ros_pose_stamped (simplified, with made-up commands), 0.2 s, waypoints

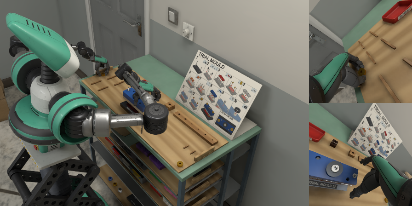R 467 -81 129, -1 -10 -100, 97 -26 1, 96, tips 15 -10 124, 24 103 125, 6 104 125, -10 40 66, -21 39 60. L 503 416 24, -1 -1 -100, -100 10 1, 20, tips 15 -29 124, 24 -64 125, 6 -63 125, -10 -42 57, -21 -41 52. Base. Camera -306 -1141 1121, 49 63 -61, 79 -61 0
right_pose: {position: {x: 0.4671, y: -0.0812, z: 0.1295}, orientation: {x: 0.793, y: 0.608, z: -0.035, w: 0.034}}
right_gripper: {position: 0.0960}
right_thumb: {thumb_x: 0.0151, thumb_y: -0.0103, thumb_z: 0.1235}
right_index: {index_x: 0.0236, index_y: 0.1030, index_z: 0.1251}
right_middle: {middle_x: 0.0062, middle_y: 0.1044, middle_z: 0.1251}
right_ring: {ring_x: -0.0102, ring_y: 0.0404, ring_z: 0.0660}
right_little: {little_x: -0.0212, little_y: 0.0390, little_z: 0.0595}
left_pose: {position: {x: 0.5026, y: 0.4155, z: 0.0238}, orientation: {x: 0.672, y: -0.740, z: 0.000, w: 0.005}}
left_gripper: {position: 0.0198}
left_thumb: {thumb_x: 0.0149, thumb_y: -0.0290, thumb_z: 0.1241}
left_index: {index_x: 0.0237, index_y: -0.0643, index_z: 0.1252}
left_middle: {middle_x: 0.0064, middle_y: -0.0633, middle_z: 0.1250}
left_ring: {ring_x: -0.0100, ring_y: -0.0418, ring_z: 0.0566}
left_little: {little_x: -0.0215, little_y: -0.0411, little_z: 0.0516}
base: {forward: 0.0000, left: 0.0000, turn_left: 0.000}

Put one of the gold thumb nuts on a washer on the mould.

right_pose: {position: {x: 0.4616, y: -0.1081, z: 0.1297}, orientation: {x: 0.793, y: 0.607, z: -0.041, w: 0.029}}
right_gripper: {position: 0.0740}
right_thumb: {thumb_x: 0.0152, thumb_y: 0.0046, thumb_z: 0.1241}
right_index: {index_x: 0.0236, index_y: 0.0907, index_z: 0.1256}
right_middle: {middle_x: 0.0062, middle_y: 0.0920, middle_z: 0.1252}
right_ring: {ring_x: -0.0103, ring_y: 0.0404, ring_z: 0.0647}
right_little: {little_x: -0.0216, little_y: 0.0390, little_z: 0.0597}
left_pose: {position: {x: 0.5019, y: 0.4095, z: 0.0459}, orientation: {x: 0.672, y: -0.740, z: -0.001, w: 0.001}}
left_gripper: {position: 0.0056}
left_thumb: {thumb_x: 0.0161, thumb_y: -0.0409, thumb_z: 0.1208}
left_index: {index_x: 0.0228, index_y: -0.0580, index_z: 0.1235}
left_middle: {middle_x: 0.0062, middle_y: -0.0602, middle_z: 0.1238}
left_ring: {ring_x: -0.0097, ring_y: -0.0416, ring_z: 0.0565}
left_little: {little_x: -0.0212, little_y: -0.0415, little_z: 0.0512}
base: {forward: -0.0001, left: -0.0002, turn_left: 0.000}
